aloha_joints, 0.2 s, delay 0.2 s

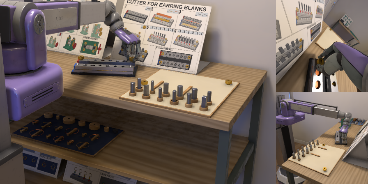R joints -9 82 241 -38 -89 102, 772 -1 54, 0 -3 -100, 1 -100 3, 17, tips 15 31 122, 24 64 123, 5 63 122, -8 29 65, -17 31 57. Torso joints 702. Base. Camera -864 -854 626, 83 42 -37, 45 -89 1
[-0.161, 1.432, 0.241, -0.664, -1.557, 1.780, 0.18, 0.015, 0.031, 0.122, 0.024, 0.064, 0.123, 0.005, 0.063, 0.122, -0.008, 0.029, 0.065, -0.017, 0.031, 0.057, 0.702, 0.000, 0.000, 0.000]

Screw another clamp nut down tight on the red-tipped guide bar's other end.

[-0.116, 1.447, 0.324, -0.448, -1.969, 2.390, 0.03, 0.019, 0.060, 0.108, 0.021, 0.048, 0.118, 0.005, 0.049, 0.116, -0.009, 0.029, 0.064, -0.017, 0.031, 0.058, 0.702, 0.000, 0.000, 0.000]
